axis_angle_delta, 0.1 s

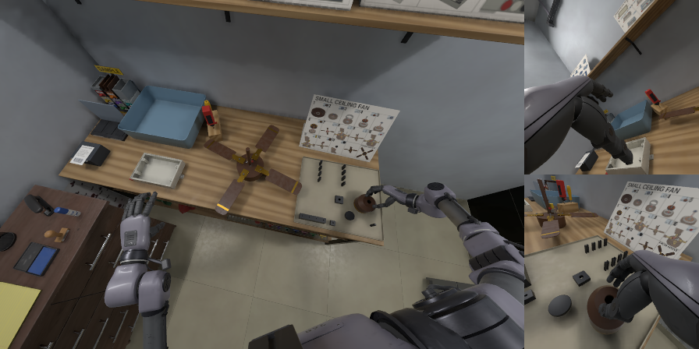R 271 -592 94, 0 47 -88, 100 0 0, 42, tips 15 19 124, 23 76 126, 5 76 125, -13 76 122, -34 76 110. L 448 281 328, 70 -12 -71, -70 12 -71, 96, tips 15 12 123, 26 -105 124, 5 -106 125, -16 -106 122, -40 -102 103. Base. Head -18 66. Camera 217 -18 915, 39 -13 -91, -31 -95 0

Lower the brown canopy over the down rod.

right position: -0.1 -0.1 -0.6; rotation: -0.92 0.34 -0.21 0.2; gripper: 6.1; thumb: 0.0 -1.1 0.0; index: 0.1 1.1 0.0; middle: 0.0 1.1 0.0; ring: -0.1 1.1 0.0; little: -0.2 1.0 0.0
left position: 0.0 0.0 0.0; rotation: -0.86 -0.17 -0.48 0.1; thumb: 0.0 0.0 0.0; index: 0.0 0.0 0.0; middle: 0.0 0.0 0.0
base: 0.0 0.0 0.0
head: 0.1 0.0
